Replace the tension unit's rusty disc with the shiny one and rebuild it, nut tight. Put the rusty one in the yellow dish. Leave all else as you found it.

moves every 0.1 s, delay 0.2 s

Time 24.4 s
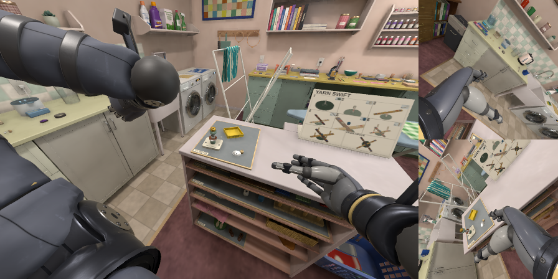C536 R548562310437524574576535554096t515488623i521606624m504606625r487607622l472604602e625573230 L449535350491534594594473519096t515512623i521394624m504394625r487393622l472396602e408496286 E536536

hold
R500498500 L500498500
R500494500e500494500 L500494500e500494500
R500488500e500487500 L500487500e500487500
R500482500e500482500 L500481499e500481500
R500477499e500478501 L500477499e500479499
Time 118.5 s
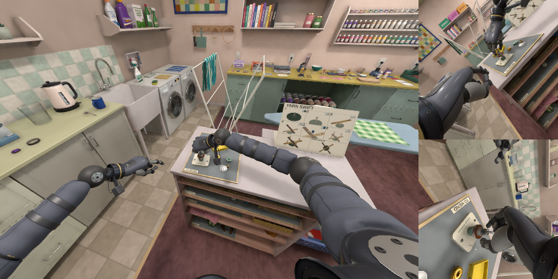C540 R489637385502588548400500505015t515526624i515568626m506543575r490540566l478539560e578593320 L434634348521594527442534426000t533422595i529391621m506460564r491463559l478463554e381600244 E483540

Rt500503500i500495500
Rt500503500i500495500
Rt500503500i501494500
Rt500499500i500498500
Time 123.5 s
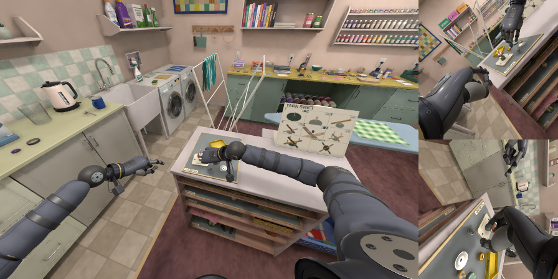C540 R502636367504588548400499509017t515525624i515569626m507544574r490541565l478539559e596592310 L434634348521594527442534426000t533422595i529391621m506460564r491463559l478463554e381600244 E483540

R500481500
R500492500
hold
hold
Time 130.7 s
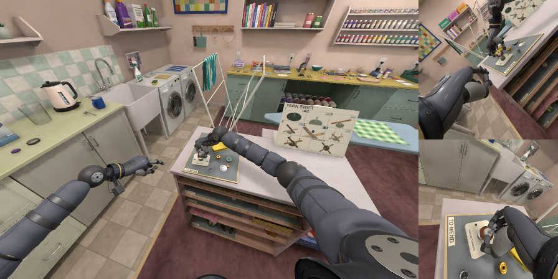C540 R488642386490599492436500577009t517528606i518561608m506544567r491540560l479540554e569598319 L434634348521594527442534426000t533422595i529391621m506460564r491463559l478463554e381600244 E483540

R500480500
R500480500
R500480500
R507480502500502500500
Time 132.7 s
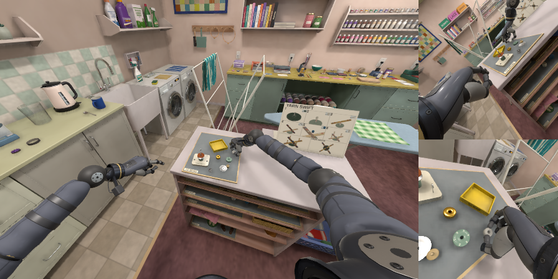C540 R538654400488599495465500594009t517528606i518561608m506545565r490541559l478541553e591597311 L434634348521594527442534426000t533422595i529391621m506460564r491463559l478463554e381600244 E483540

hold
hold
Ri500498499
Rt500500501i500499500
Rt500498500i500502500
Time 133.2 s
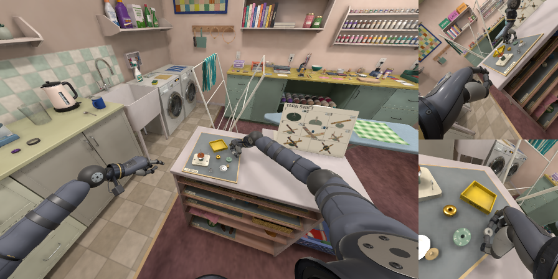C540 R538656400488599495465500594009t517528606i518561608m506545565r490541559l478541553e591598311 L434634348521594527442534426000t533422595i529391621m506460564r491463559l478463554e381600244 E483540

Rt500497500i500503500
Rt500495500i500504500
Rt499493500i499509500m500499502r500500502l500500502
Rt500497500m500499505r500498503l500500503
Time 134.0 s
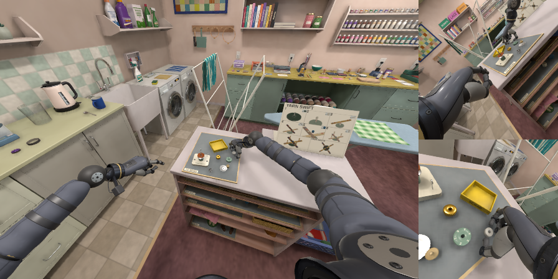C540 R538656400488599495465500594021t517522607i517571608m506544569r490539561l478540556e591598311 L434634348521594527442534426000t533422595i529391621m506460564r491463559l478463554e381600244 E483540

R500485500r500500502
R493476498500499500500t499494501m500500501l501500501
R480470494500497500500t500498500r500501502
R468470491500494500500e496491508
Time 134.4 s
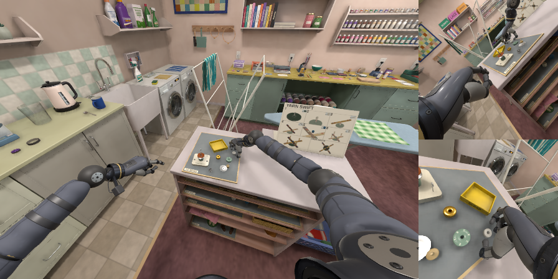C540 R538653400488599495465500594029t516516608i516577609m506544574r490539564l478540558e592597311 L434634348521594527442534426000t533422595i529391621m506460564r491463559l478463554e381600244 E483540

R460474488500493499500l500499501
R457477488500492500500
R456478488500492500500
R456478487500492500500
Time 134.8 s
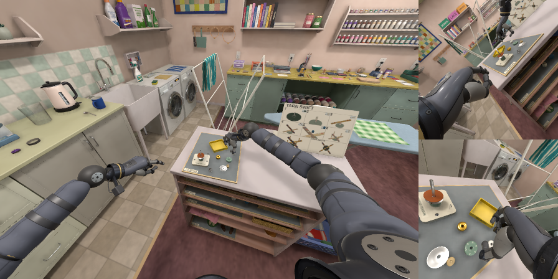C540 R526641397489599495458500591032t516515608i515579609m506544574r490540566l479540558e590594314 L434634348521594527442534426000t533422595i529391621m506460564r491463559l478463554e381600244 E483540

R456478487500492500500
R456482487500491500500
R455487487500490500500
R461495488500491500500
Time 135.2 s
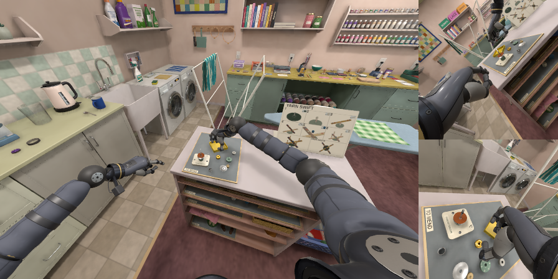C540 R507632391490599494448500585032t516515608i515579609m506544574r490540566l478540559e582593318 L434634348521594527442534426000t533422595i529391621m506460564r491463559l478463554e381600244 E483540

R471503491500493501500
R484506495500496501500
R494504498e497498502
Re500497502
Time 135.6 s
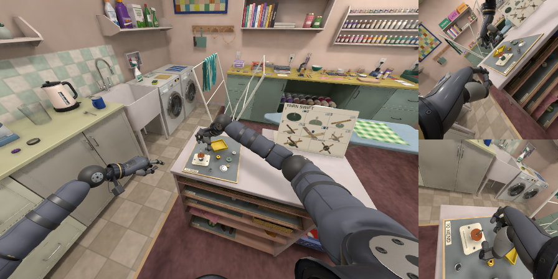C540 R490629386490599492437500578032t516515608i515579609m506544574r490540566l478539559e572593321 L434634348521594527442534426000t533422595i529391621m506460564r491463559l478463554e381600244 E483540

R501499501500500500500
hold
hold
R500508500
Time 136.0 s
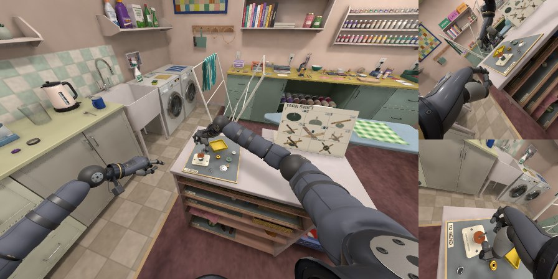C540 R489630386490599492436500577032t516515608i515579609m506544574r490540566l478539559e571593322 L434634348521594527442534426000t533422595i529391621m506460564r491463559l478463554e381600244 E483540

R501516500
R501523499
R500525500
R500525500
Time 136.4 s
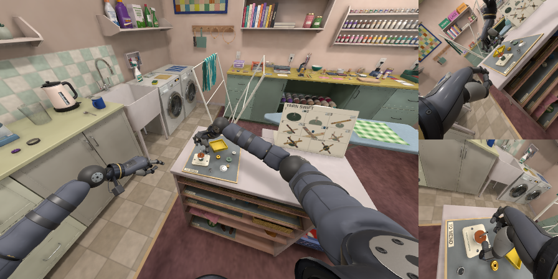C540 R489633386490599492436500577032t516515608i515579609m506544574r490540566l478539559e571594321 L434634348521594527442534426000t533422595i529391621m506460564r491463559l478463554e381600244 E483540

R500522500
R500515499
R500508500
R500503500
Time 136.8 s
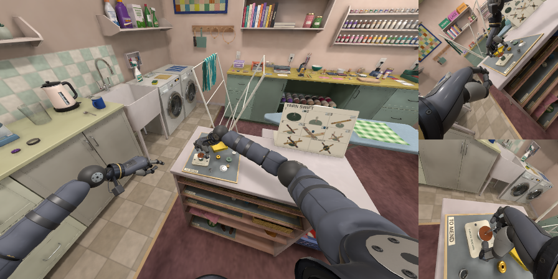C540 R489644386490599492436500577032t516515608i515579609m506544574r490540566l478539559e570598319 L434634348521594527442534426000t533422595i529391621m506460564r491463559l478463554e381600244 E483540

hold
hold
Rt501504498i501496498
Rt502512498i502488498
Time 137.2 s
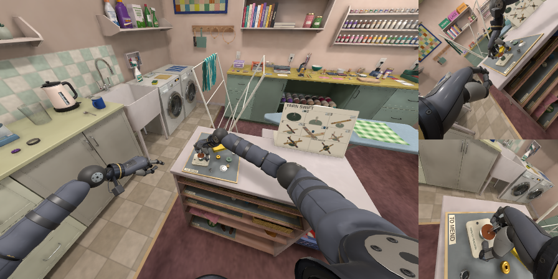C540 R489646386490599492436500577032t516515608i515579609m506544574r490540566l478539559e570599319 L434634348521594527442534426000t533422595i529391621m506460564r491463559l478463554e381600244 E483540

hold
Rt500507500i500495500
Rt499500499i500500499m500500499r500500499
Rt499500499i500499499m500500497r500500497l501500498
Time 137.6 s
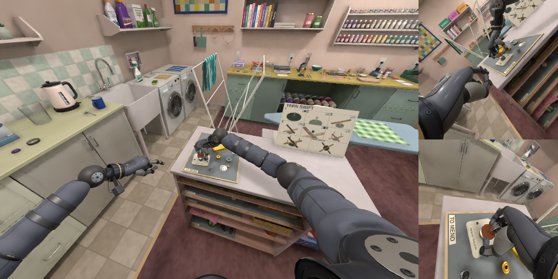C540 R489646386490599492436500577019t517523607i517571608m506544574r490540566l478539559e570599319 L434634348521594527442534426000t533422595i529391621m506460564r491463559l478463554e381600244 E483540

hold
Rt501503499i501497499m500500497r500500497l501500497
Ri501497500m500500497r500500497
Rm500500497l500500498
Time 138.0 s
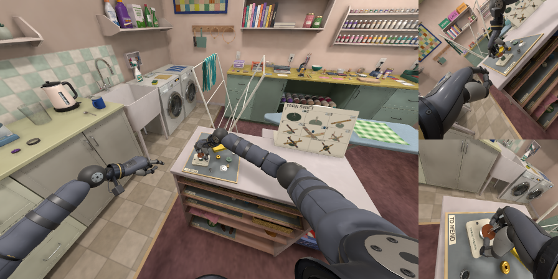C540 R489646386490599492436500577020t516522606i517571607m506544571r490540563l479540557e570599319 L434634348521594527442534426000t533422595i529391621m506460564r491463559l478463554e381600244 E483540

Ri500496499m500500497r500500497l500500498
R500499500t500503500m500500497r500501498l500501498
R500493500m500500497r500501498l500501498
R500485500
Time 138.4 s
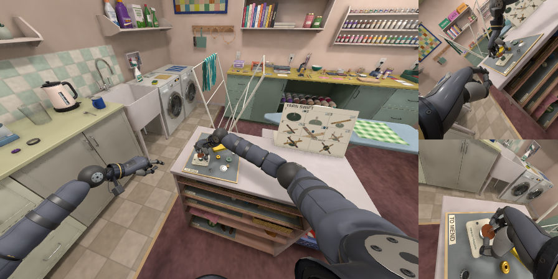C540 R489646386490599492436500577020t517523606i517571607m506544568r490540560l479540555e570599319 L434634348521594527442534426000t533422595i529391621m506460564r491463559l478463554e381600244 E483540

R500480500t500504499m500501498r500501498l500501498
R500479500
R500479500
R500479500m500500499r500501499
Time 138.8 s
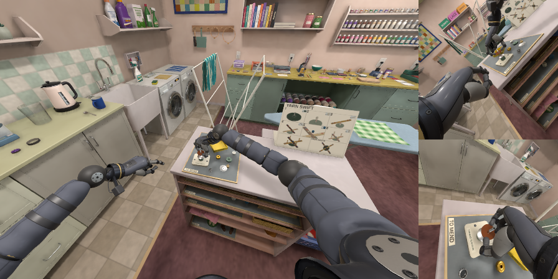C540 R489640386490599492436500577020t517523607i517571607m506544565r490541558l478541552e570597320 L434634348521594527442534426000t533422595i529391621m506460564r491463559l478463554e381600244 E483540

R500478500
R501479501
R504479504500505500500
R507481507500511500500
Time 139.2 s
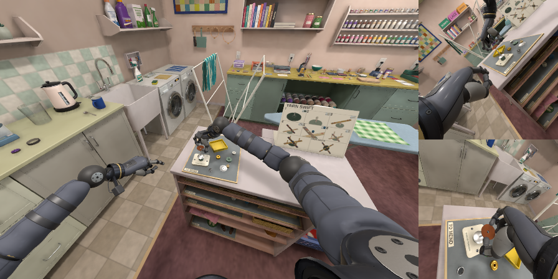C540 R489630386490599492436500577020t517523607i517571607m506545564r490542557l478541552e571594321 L434634348521594527442534426000t533422595i529391621m506460564r491463559l478463554e381600244 E483540

R509489510500515500500
R510496512500517500500e501496502
R511501512500518500500
R512504513500519500500
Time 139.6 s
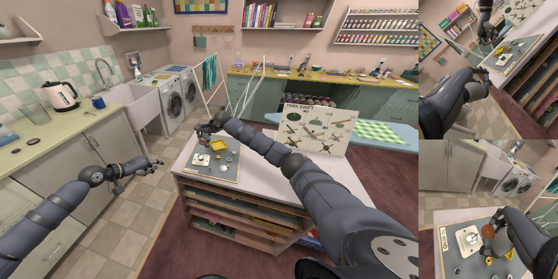C540 R492624389489599494450500587020t517523607i517571607m506545564r490542557l478541552e572591322 L434634348521594527442534426000t533422595i529391621m506460564r491463559l478463554e381600244 E483540

R513507514500519500500
R514510515500518499500
R514513516500518499500
R514515516500518500500
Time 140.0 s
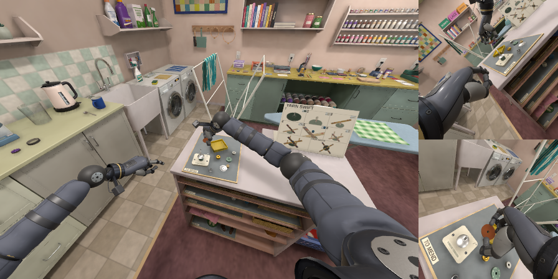C540 R497626396488599497476500597020t517523607i517571607m506545564r490542557l478541552e571591323 L434634348521594527442534426000t533422595i529391621m506460564r491463559l478463554e381600244 E483540

R515516517500518500500
R515516517500518500500
R515516516500518500500
R515516516500518499500
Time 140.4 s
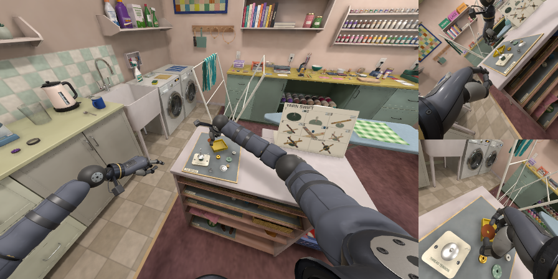C540 R503633403487599500503500600020t517523607i517571607m506545564r490542557l478541552e568593322 L434634348521594527442534426000t533422595i529391621m506460564r491463559l478463554e381600244 E483540

R514515516500518499500
R514515517500519500500
R515516517501519500500
R514516516501517499500
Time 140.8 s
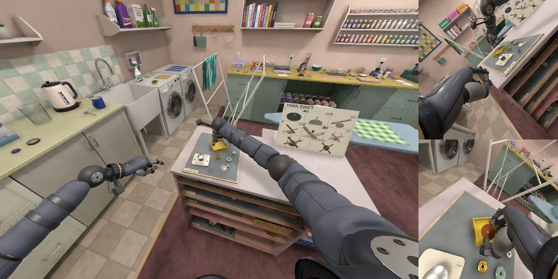C540 R510639410488599503530501595020t517523607i517571607m506545564r490542557l478541552e562594323 L434634348521594527442534426000t533422595i529391621m506460564r491463559l478463554e381600244 E483540

R511515513500514499500
R508514508500510500500
R504508504
R502503501
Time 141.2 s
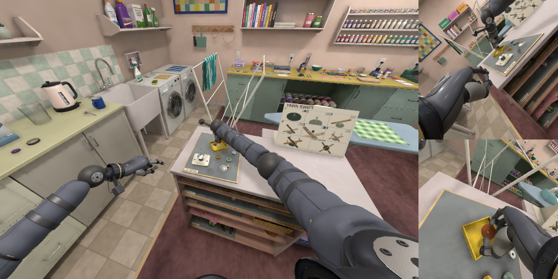C540 R515646417489599505551501586020t517523607i517571607m506545564r490542557l478541552e553593324 L434634348521594527442534426000t533422595i529391621m506460564r491463559l478463554e381600244 E483540

hold
R500500499500501500500
hold
hold
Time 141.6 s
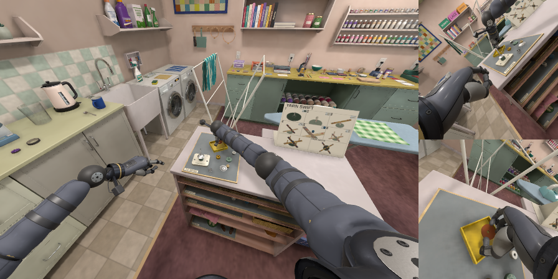C540 R516648417489599506553501585020t517523607i517571607m506545564r490542557l478541552e551593324 L434634348521594527442534426000t533422595i529391621m506460564r491463559l478463554e381600244 E483540

hold
hold
R499505502
R497511504500499500500
R497514503
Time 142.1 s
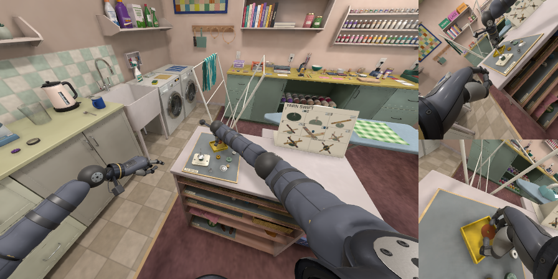C540 R516648417489599506554501584020t517523607i517571607m506545564r490542557l478541552e550592324 L434634348521594527442534426000t533422595i529391621m506460564r491463559l478463554e381600244 E483540

R499514501
R500511500
R501507500
R500503499
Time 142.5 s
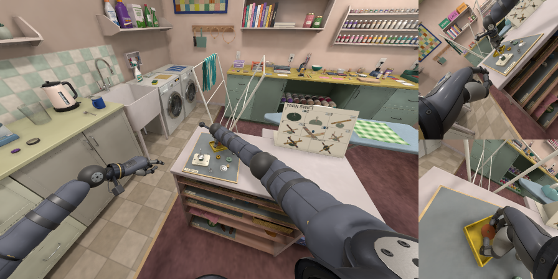C540 R515653418489599506553501585020t517523607i517571607m506545564r490542557l478541552e546592324 L434634348521594527442534426000t533422595i529391621m506460564r491463559l478463554e381600244 E483540

hold
R500501500
hold
hold
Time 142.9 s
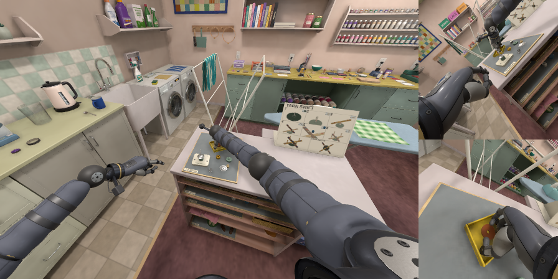C540 R515655418489599506553501585020t517523607i517571607m506545564r490542557l478541552e545593324 L434634348521594527442534426000t533422595i529391621m506460564r491463559l478463554e381600244 E483540

Rt500503499i500497500
Rt500501500i500499500
Rt500499500i500501500
Rt500497500i500502500
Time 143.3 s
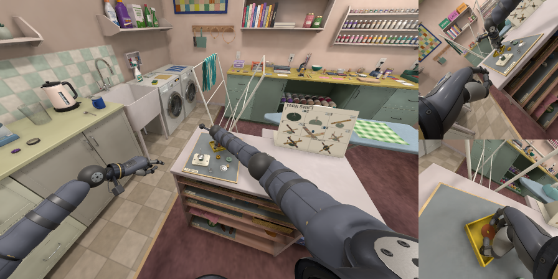C540 R515655419489599506553501585020t517523607i517571607m506545564r490542557l478541552e545592324 L434634348521594527442534426000t533422595i529391621m506460564r491463559l478463554e381600244 E483540

Rt500496500i500504500
Rt499495500i499505500
Rt499494501i499507500m500499505r500498503l500500502
Ri499507500m500499507r500498506l500500503
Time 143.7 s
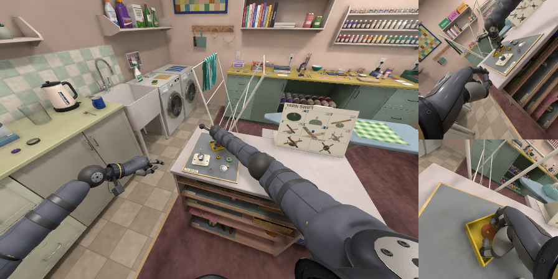C540 R515655418489599506553501585024t517520607i517573607m506545564r490542557l478541552e545593324 L434634348521594527442534426000t533422595i529391621m506460564r491463559l478463554e381600244 E483540

Rt499496500m500499507l500499504
Rt499495500i499507500m500500506
R500498500t499493501i499508502r500500502l501498504
R500489500t499492501i498508502r500500502
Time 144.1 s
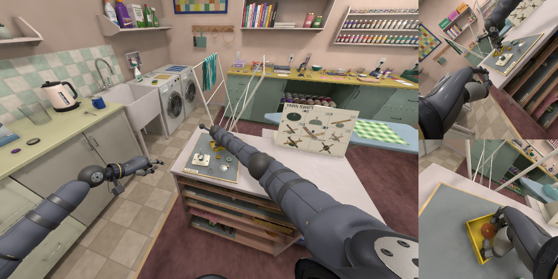C540 R515655418489599506553501585026t516519607i516576607m506543571r490540562l478541555e545593324 L434634348521594527442534426000t533422595i529391621m506460564r491463559l478463554e381600244 E483540

R500480499500499500500t499491501i498509502m500500501r500500502l501499503
R501479493500493500500i499507502r500500502e528502500
R503485486500487500500t501500500i500498500e540506497
R504492481500483500500t501504500i501495500e541510493
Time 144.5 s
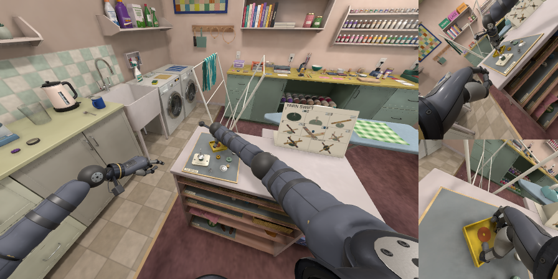C540 R515650418489599506552500585038t515511608i515584609m506543574r490540565l479539559e547592324 L434634348521594527442534426000t533422595i529391621m506460564r491463559l478463554e381600244 E483540

R503496481500482500500i501495499
R502499481500482501500
R501499481500482501500
R501500481499482500500
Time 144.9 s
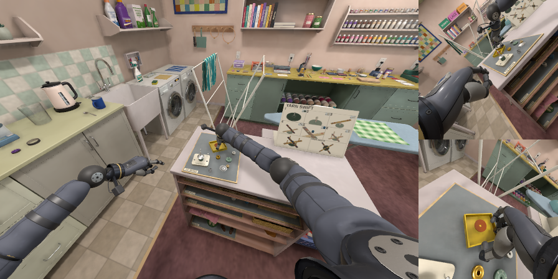C540 R516647410489599504529500596033t516514608i516580609m506543574r490540566l479539559e563596322 L434634348521594527442534426000t533422595i529391621m506460564r491463559l478463554e380600244 E483540

R502500481500482500500
R502499482500483500500
R502500481500483500500
R501500481499482501500
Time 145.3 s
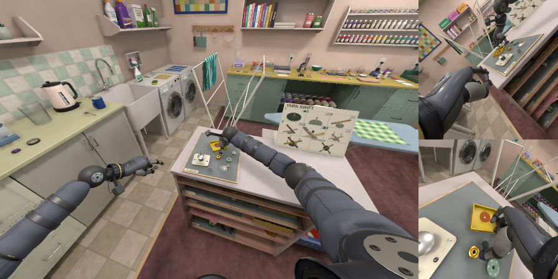C540 R517647402488599501503500600032t516514608i516580609m506543574r490540566l479539559e576598318 L434634348521594527442534426000t533422595i529391621m506460564r491463559l478463554e381600244 E483540

R502500481499482501500
R502498482500482500500
R502500482500482500500e519493495
R502500482500483500500
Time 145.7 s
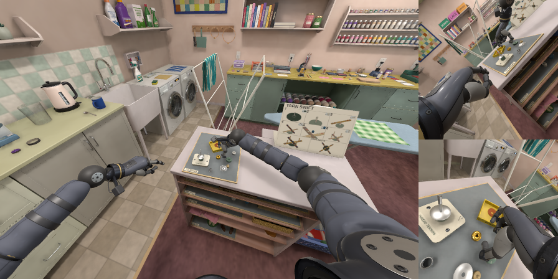C540 R517647394488599497476500597032t516514608i516580609m506543574r490540566l479539559e585598314 L434634348521594527442534426000t533422595i529391621m506460564r491463559l478463554e381600244 E483540

R502499482500483500500
R502499481499482500500
R502499481499482501500
R502499481500482501500
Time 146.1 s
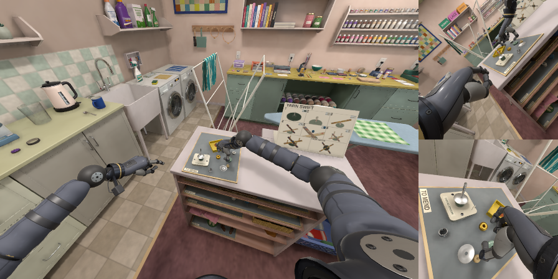C540 R518646385490599494452500588032t516514608i516580609m506543574r490540566l479539559e592595312 L434634348521594527442534426000t533422595i529391621m506460564r491463559l478463554e381600244 E483540

R501500481500482500500
R501501482500483500500
R501502482500484500500
R502504486500486500500
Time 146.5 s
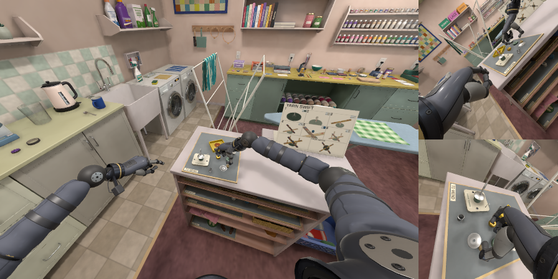C540 R519646377491599492430500572032t516514608i516580609m506543574r490540566l479539559e597593309 L434634348521594527442534426000t533422595i529391621m506460564r491463559l478463554e381600244 E483540

R501505490499490500500
R500503495499495500500
R500501498
hold
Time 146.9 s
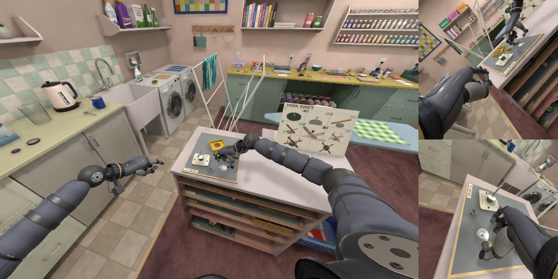C540 R519648372493599490419500558032t516514608i516580609m506543574r490540566l479539559e599593308 L434634348521594527442534426000t533422595i529391621m506460564r491463559l478463554e381600244 E483540

R500500500
R500501500
R500507500
R500514500
R500518500
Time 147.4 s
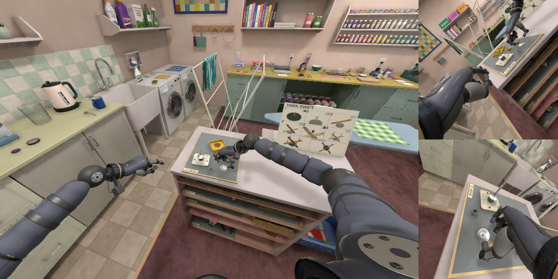C540 R519648371493599490418500558032t516514608i516580609m506543574r490540566l479539559e599593308 L434634348521594527442534426000t533422595i529391621m506460564r491463559l478463554e381600244 E483540

R500517500
R501512500
R500508500
hold
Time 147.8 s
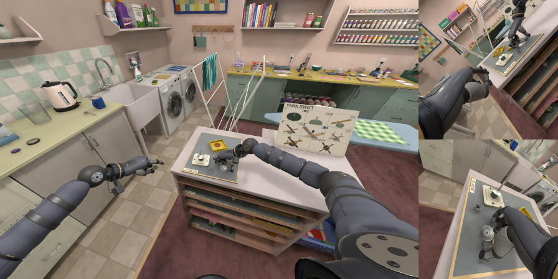C540 R519655371493599489418500558032t516514608i516580609m506543574r490540566l479539559e598596307 L434634348521594527442534426000t533422595i529391621m506460564r491463559l478463554e381600244 E483540

R500502499
Rt501503499i501495499
Rt502512499i502488499
hold
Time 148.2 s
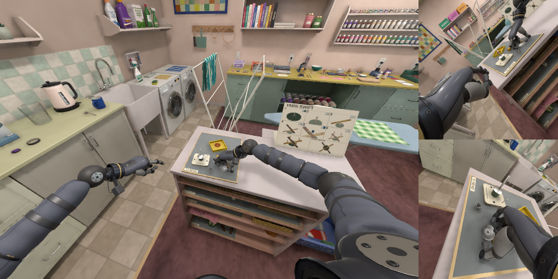C540 R520656372493599490418500558032t516515608i516580609m506543574r490540566l479539559e597597307 L434634348521594527442534426000t533422595i529391621m506460564r491463559l478463554e381600244 E483540

Rt501510499i500495499
Rt499499499
Ri500496498m500500498r500500498l500500499
Rt499499499i501495498m500500497r500500497l500500497
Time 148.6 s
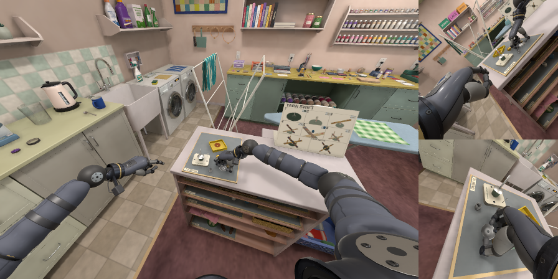C540 R520656372493599490418500558019t517523607i517572608m506543574r490540566l479539559e597597307 L434634348521594527442534426000t533422595i529391621m506460564r491463559l478463554e381600244 E483540

Rt500502499i501495499m500500497
Rt501504500m500500497r500500497
Rm500500497r500500497l501501498
Rm500500497l501501498
